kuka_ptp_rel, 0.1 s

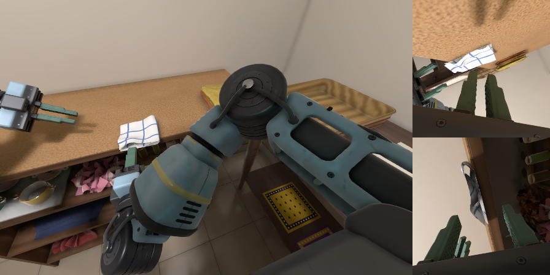R joints 132 -10 -121 109 19 -109 -142, 521 71 858, 99 0 -12, -12 0 -99, 59. L joints 124 33 -87 40 -32 87 -124, 679 224 927, -3 -87 -50, 78 -34 53, 13. Torso joints 288. Base. Head -19 45. Camera 227 -26 1191, 67 -23 -70, -32 -95 0

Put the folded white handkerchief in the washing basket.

R: GRIP(64.7)
